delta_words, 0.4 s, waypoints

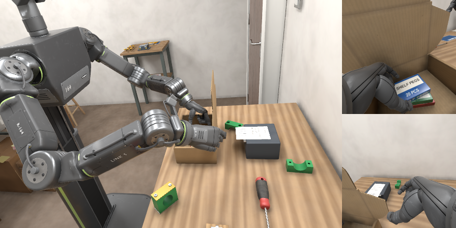R 56 397 520, 24 71 67, 94 0 -33, 31, tips 13 9 105, 13 69 105, 5 37 62, -8 34 56, -17 33 50. L 35 525 754, -7 87 -48, -98 2 18, 42, tips 13 -2 105, 13 -76 105, 5 -36 62, -8 -34 55, -18 -33 50. Base. Camera 589, -8 50 86, 99 16 0

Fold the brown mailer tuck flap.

R right 2 up 1 away 3 close 9t500507500i500491500m500500500l500499500 L left 23 up 120 away 2 tipaway 8 ccw 5 tipright 11 close 1t500498500i500502500m500500500l500500500 B500500500
